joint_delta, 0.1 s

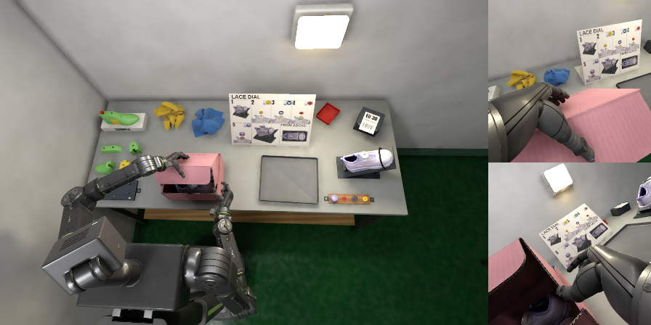R joints -28 14 -15 118 -54 -21 141, 425 -145 183, 74 61 -28, 64 -77 0, 18, tips 13 19 105, 13 62 105, 6 37 58, -9 35 50, -18 33 46. L joints 53 34 -68 109 47 -64 83, 496 -2 258, -19 -53 -83, -98 1 22, 81, tips 14 15 102, 18 -89 104, 3 -89 105, -10 -90 102, -23 -88 86. Torso joints 880. Base. Camera 64 -358 1389, 37 8 -93, 3 -100 -7

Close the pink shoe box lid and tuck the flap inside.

R476640504571626442471504t500494499i500503500m500500504r500500503l500500501 L482497492487463528497496t497493502i500500500r500500500l500500500 B500500500
